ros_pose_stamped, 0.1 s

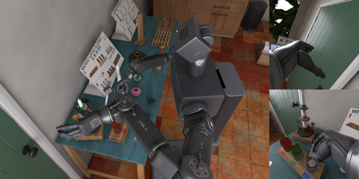R 401 -223 978, 4 60 -80, 100 -6 0, 0, tips 15 30 90, 16 43 92, 6 37 60, -8 34 53, -18 33 48. L 541 233 1450, 91 -33 -26, -39 -90 -21, 81, tips 13 10 103, 18 -89 104, 3 -89 105, -11 -90 102, -24 -88 86. Base. Camera 301 610 2066, 1 -62 -78, -100 4 -5
right_pose: {position: {x: 0.4005, y: -0.2228, z: 0.9778}, orientation: {x: -0.688, y: -0.651, z: -0.233, w: 0.218}}
right_gripper: {position: 0.0000}
right_thumb: {thumb_x: 0.0146, thumb_y: 0.0300, thumb_z: 0.0902}
right_index: {index_x: 0.0161, index_y: 0.0428, index_z: 0.0922}
right_middle: {middle_x: 0.0056, middle_y: 0.0369, middle_z: 0.0598}
right_ring: {ring_x: -0.0084, ring_y: 0.0343, ring_z: 0.0530}
right_little: {little_x: -0.0177, little_y: 0.0328, little_z: 0.0483}
left_pose: {position: {x: 0.5406, y: 0.2333, z: 1.4496}, orientation: {x: 0.762, y: -0.224, z: 0.607, w: 0.040}}
left_gripper: {position: 0.0806}
left_thumb: {thumb_x: 0.0127, thumb_y: 0.0103, thumb_z: 0.1033}
left_index: {index_x: 0.0177, index_y: -0.0890, index_z: 0.1043}
left_middle: {middle_x: 0.0033, middle_y: -0.0895, middle_z: 0.1053}
left_ring: {ring_x: -0.0105, ring_y: -0.0901, ring_z: 0.1021}
left_little: {little_x: -0.0236, little_y: -0.0879, little_z: 0.0857}
base: {forward: 0.0000, left: 0.0000, turn_left: 0.000}

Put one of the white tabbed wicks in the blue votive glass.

right_pose: {position: {x: 0.4002, y: -0.2229, z: 0.9459}, orientation: {x: -0.689, y: -0.651, z: -0.233, w: 0.217}}
right_gripper: {position: 0.0002}
right_thumb: {thumb_x: 0.0152, thumb_y: 0.0311, thumb_z: 0.0898}
right_index: {index_x: 0.0164, index_y: 0.0409, index_z: 0.0913}
right_middle: {middle_x: 0.0056, middle_y: 0.0369, middle_z: 0.0602}
right_ring: {ring_x: -0.0085, ring_y: 0.0340, ring_z: 0.0533}
right_little: {little_x: -0.0174, little_y: 0.0328, little_z: 0.0487}
left_pose: {position: {x: 0.5404, y: 0.2334, z: 1.4497}, orientation: {x: 0.761, y: -0.224, z: 0.607, w: 0.040}}
